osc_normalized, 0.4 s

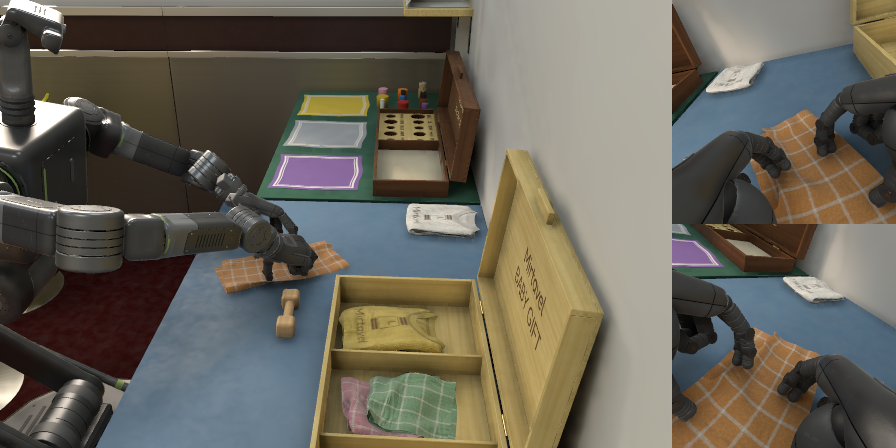R 581 -21 816, -17 32 -93, 82 57 5, 61, tips 15 9 124, 23 84 125, 6 84 125, -10 40 66, -22 39 60. L 542 50 828, 19 -34 -92, -93 -37 -5, 61, tips 15 -9 125, 24 -84 125, 6 -84 126, -9 -41 66, -22 -39 59. Base. Camera 796 -1199 1561, -8 88 -47, 100 8 -1

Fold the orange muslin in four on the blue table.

[0.000, 0.000, 0.000, 0.000, 0.000, 0.000, -0.23, -0.001, 0.006, 0.006, 0.000, 0.000, 0.000, -0.007, 0.000, 0.004, 0.000, 0.000, 0.000, 0.000, 0.000, 0.000, 0.017, -0.037, -0.029, -0.019, -0.013, 0.000, -0.26, 0.000, 0.000, 0.000, 0.000, 0.000, 0.000, 0.000, 0.000, 0.000, 0.000, 0.000, 0.000, 0.000, 0.000, 0.000, 0.000, 0.000, 0.000]
